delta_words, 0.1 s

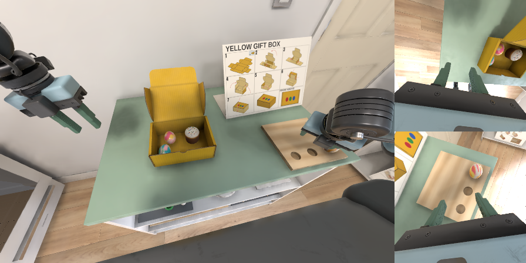R 381 341 258, 41 83 37, 72 -5 -69, 69. L -296 265 243, 14 99 4, 97 -14 19, 44. Base. Head -12 50. Camera 451, 0 77 64, 100 0 0

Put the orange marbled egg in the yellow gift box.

R right 55 down 8 tipaway 5 cw 5 tipright 2 open 3 L right 0 B500500500 E499500
